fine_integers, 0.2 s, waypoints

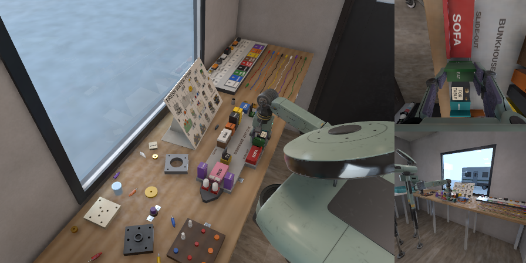R 552 -383 859, 0 0 -100, 94 33 0, 55. Base. Camera 70 491 1814, 53 -50 -69, -69 -72 0
55212,-38339,85867,18163,25630,-75,5491,0,0,0

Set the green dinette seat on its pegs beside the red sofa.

55353,-38336,85367,18165,25632,-75,4526,7,-17,0
